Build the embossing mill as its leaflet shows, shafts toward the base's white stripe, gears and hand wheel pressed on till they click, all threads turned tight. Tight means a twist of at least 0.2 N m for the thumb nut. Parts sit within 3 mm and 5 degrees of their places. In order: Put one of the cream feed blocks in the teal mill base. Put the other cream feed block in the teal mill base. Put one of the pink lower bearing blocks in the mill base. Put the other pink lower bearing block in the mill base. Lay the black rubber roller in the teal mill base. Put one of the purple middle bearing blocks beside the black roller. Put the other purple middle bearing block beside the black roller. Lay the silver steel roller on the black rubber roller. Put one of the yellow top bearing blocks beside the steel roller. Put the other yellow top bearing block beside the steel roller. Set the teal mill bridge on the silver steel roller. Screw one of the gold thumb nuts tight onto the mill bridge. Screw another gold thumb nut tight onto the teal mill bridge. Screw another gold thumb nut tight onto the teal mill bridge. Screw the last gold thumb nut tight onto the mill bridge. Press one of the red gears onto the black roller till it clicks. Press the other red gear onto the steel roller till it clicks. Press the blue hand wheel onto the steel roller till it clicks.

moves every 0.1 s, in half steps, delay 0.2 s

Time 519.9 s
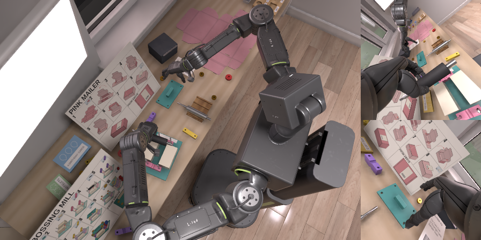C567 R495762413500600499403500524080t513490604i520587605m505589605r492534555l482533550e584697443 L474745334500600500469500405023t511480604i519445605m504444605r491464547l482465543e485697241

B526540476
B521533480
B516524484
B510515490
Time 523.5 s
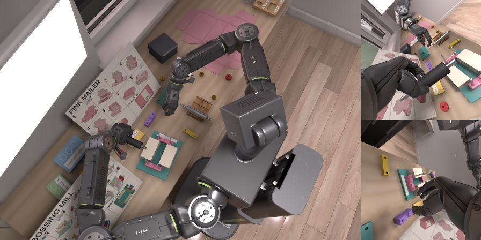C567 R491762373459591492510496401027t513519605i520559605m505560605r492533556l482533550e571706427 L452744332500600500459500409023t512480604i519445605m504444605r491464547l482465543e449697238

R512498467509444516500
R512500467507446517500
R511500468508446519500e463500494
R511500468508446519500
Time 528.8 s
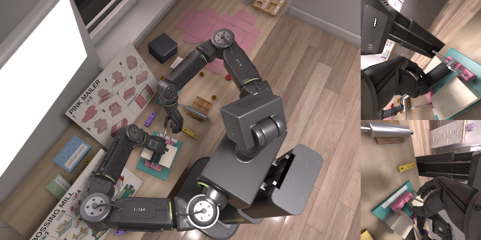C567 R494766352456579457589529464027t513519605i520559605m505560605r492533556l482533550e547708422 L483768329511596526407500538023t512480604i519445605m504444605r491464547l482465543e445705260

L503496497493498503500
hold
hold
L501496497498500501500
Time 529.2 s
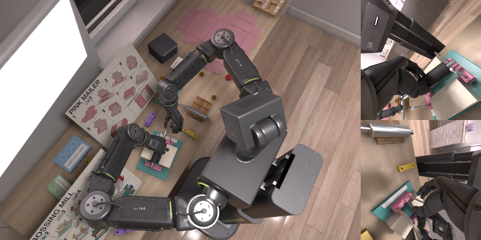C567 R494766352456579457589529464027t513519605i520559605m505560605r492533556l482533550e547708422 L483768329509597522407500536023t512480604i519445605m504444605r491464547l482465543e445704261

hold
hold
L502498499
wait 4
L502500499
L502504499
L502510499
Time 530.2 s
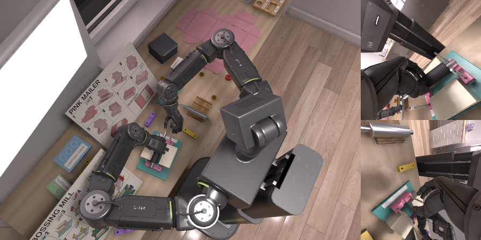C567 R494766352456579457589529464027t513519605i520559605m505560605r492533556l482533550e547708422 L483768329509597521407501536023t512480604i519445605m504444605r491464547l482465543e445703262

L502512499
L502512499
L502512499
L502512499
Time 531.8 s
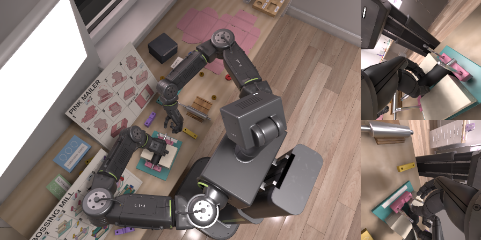C567 R494766352456579457589529464027t513519605i520559605m505560605r492533556l482533550e547708422 L483777329508597521407500536023t513480604i519445605m507444605r491464547l482465543e445708263

R489520485
R486526482499500503500
R486526482
R489524483
R490520487
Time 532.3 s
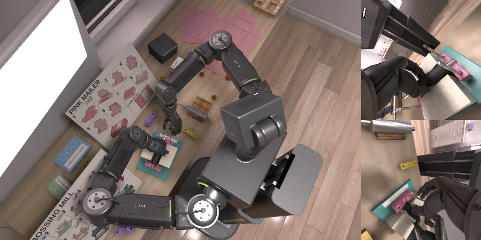C567 R492768350456579457589529464027t513519605i520559605m505560605r492533556l482533550e545710420 L483777329508597521407500536023t513480604i519445605m507444605r491464547l482465543e445708263

R494512491
hold
hold
hold
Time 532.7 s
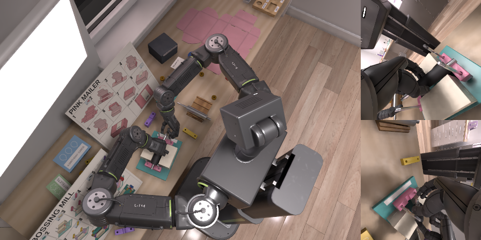C567 R490772348456578456588530464027t513519605i520559605m505560605r492533556l482533550e542713419 L483777329508597521407500536023t513480604i519445605m507444605r491464547l482465543e445708263

Rt500504500i500497500m500497500
Rt500506500i500494500m500495500
Rt500506500m500495500
Rt500505500i500494500m500495500
Rt500505500i500494500m500495500
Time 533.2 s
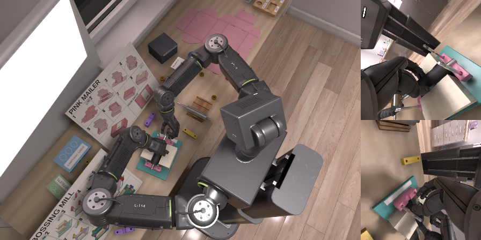C567 R490772347456578456588530464022t513522605i520557606m505557605r492533556l482533550e542713419 L483777329508597521407500536023t513480604i519445605m507444605r491464547l482465543e445708263

Rt500505500i500494500m500495500
Rt500505500i500494500m500495500
Rt500506500i500494500m500495500
Rt499506500i500494500m500495500
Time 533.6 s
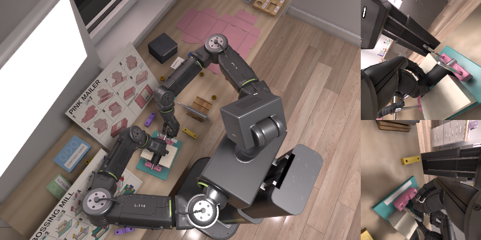C567 R490772347456578456588530464008t513529605i520549606m505551605r492533556l482533550e542713419 L483777329508597521407500536023t513480604i519445605m507444605r491464547l482465543e445708263

R501500497t500503499i499497499m500499499
Rt501508497i499496498m499497498r500500499l501500499
Rt501513495i498494497m499495497r500500497l501500498 Lt503473490i499513496m498512495
Rt501514495i498493497m499494497
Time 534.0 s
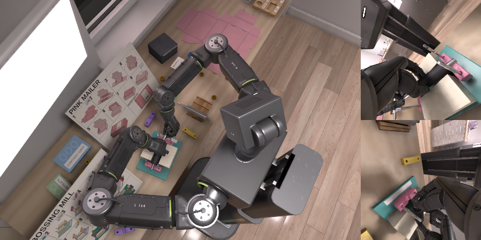C567 R490772347456578456588530464003t513531606i521546606m506548606r492533556l482533550e542713419 L483777329508597521407500536023t513480604i519445605m507445605r491464547l482465543e445708263

Rr500500497l500500498
Rt502513495l500500498
Rr500500498
Rm500493497r500500498l500500498
hold
Rr500500498l500501498 L502500499t503479493i498510497m499510496
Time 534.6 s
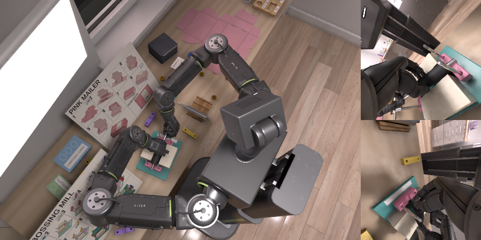C567 R490773347456578456588530464002t512532605i520545606m505548605r492533551l482533546e542713419 L483777329508597521407500536023t513480604i520445606m505444605r491464547l482465543e445707263

Lt501493499i499503499m500503499
Lt500501500i500499500m500499500
Rr500501498l500501498 Lt500501500m500499500
Lt500501500i500498500m500498500
Lt500502500i500498500m500498500
Lt500504500i500494500m500495500r500501501l500500501
Rr499501499 Lt500508500i500490500m500491500
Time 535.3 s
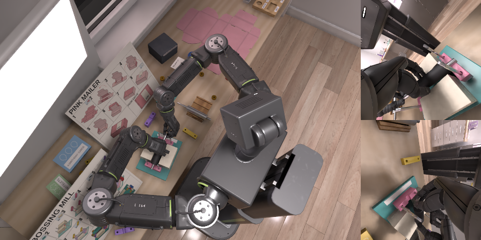C567 R490773347456578456588530464002t512532605i520545606m505548605r492534548l482535543e542713419 L483777329508597521407500536028t513483605i520442606m505442605r491464547l482465543e445708263

Lt500506500r500501505l500501503
Lt500503500r500501504l501502505
hold
Lt500499500r500500502l500500503
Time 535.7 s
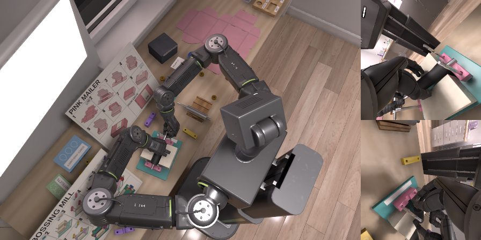C567 R490773347456578456588530464002t512532605i520545606m505548605r491535547l482535543e542713419 L483777329508597521407500536044t513490605i520433606m505433605r491465550l481466545e445708263

Ll500500501
Lr500500502l500500501
hold
Lr500500502l501500501
R502500499 L501496497
R503510501 L500480496
R503520503 L500460494
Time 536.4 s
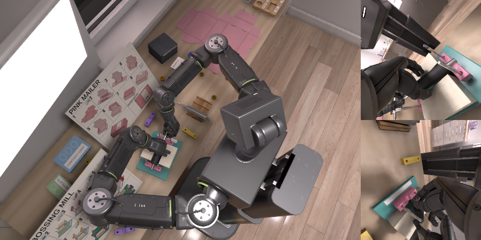C567 R490773347456578456588530464002t512532605i520545606m505548605r491535547l482535543e542713419 L483777329508597521407500536044t513489605i520432606m505433605r492466555l482467549e445708263

R503526503 L500446494e501472491
R503528503502500499500 L499442492e501468491
R503526503 L500444494e501470493
R503522501 L500450494
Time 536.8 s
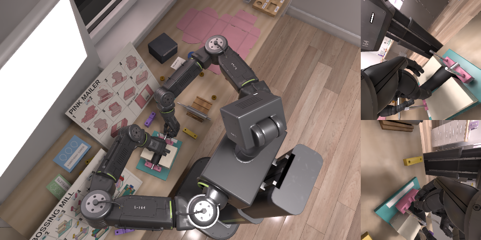C567 R491776348456578456588530464002t513532605i520546606m505548605r491535547l482535543e543714419 L483770328508597521407500536044t513489605i520432606m505433605r492466555l482467550e445705262

R503518501 L500466496
R501516502
R500516500 L501494497
R502514499
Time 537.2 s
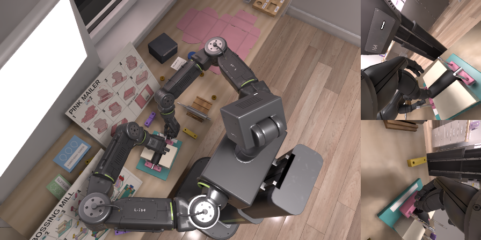C567 R491780349456579456589530464002t513532605i520546606m505548605r491535547l482535543e543717419 L483762327508597521407500536044t513489605i520432606m505433605r492466555l482467550e445700260

R502514499
R502512499
R502508499
hold
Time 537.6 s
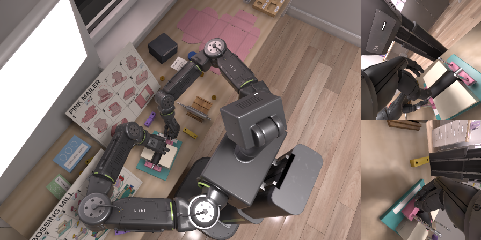C567 R491783349456579456589530464002t513532605i520546606m505547605r491535547l482535543e543718418 L482762327508597521407500536044t513489605i520432606m505433605r492466555l482467550e445700259

Rt502513495m500495498r500501500 L502500499
hold
hold
R502500499500500500500
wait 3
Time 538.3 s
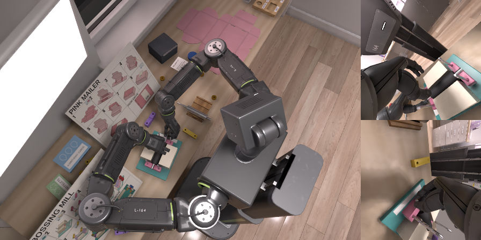C567 R491783349456578456589530464002t513531605i520546606m505547604r491536547l482535543e543719418 L483762327508597521407500536044t513489605i520432606m505433605r492466555l482467550e445700259

Rm500496499
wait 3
Rt501510497i499495498m500497499
R502500499t500503500i500499500m500499500
Rt500499500i500501500m500501500
Rt500499500i500501500m500502500
Rt500498499i500502499m500503500
Rt500498500i500502500m500504501
Rt500494500i499508500m500508501r500500501l500500501
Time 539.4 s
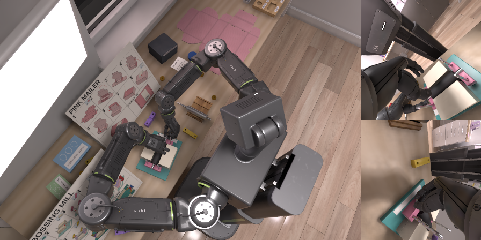C567 R491783349456579456589530464005t513529605i520547606m505547604r491536547l482535543e543719418 L483762327508597521407500536044t513489605i520432606m505433605r492466555l482467550e445700259

Rt500494500i500509500m500512501r500500503l500499503
Rm501513502r500499503
Ri500503500m501510502r500498505l501498504
R501498497t500499500m501507501r500500503l500500503
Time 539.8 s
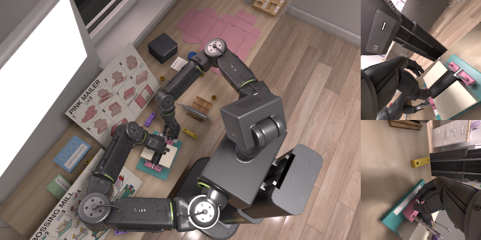C567 R491783349456579456589530464016t513524605i520554606m505554604r491536548l482535544e543719418 L483762327508597521407500536044t513489605i520432606m505433605r492466555l482467550e445700259

Rr500500503
Rm500502501l500500501
Rm499500501r500500502l500500501
Rm499498501
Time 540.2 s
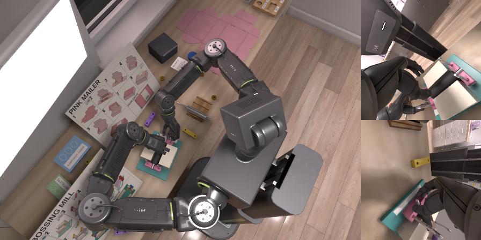C567 R491783349456579456589530464025t513522605i520557606m506564605r492535553l481534548e543719418 L483762327508597521407500536044t513489605i520432606m505433605r492466555l482467550e445700259

Rm499498500r500500501
R502494499m499497500l501500501
R512474508m499496499r500499501
R520450518m499496499
R523420519501502497500m500497500l500499500
R518404512500508496500m500497500l500499500e524450516
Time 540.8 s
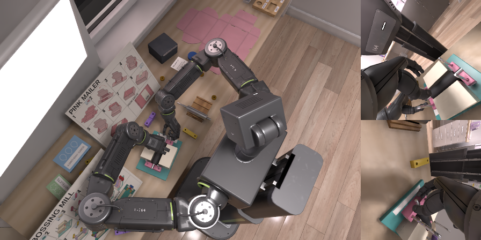C567 R492782349456579456589530464024t513522605i520557606m505561606r492534555l482534549e544718419 L483762327508597521407500536044t513489605i520432606m505433605r492466555l482467550e445700259

R515400505500524489500e523448514
R517408500499540481500e528450515
R521414498498552475500
R521418498498556473500
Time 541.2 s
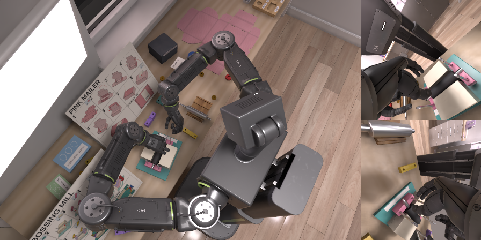C567 R495767352456580459587528459022t513522605i520557606m505557605r492534556l482533550e549710422 L483762327508597521407500536044t513489605i520432606m505433605r492466555l482467550e445700259

R521420498498556473500
R522422500496554476500
R522422500496554476500e535454505
R520422501498556475500
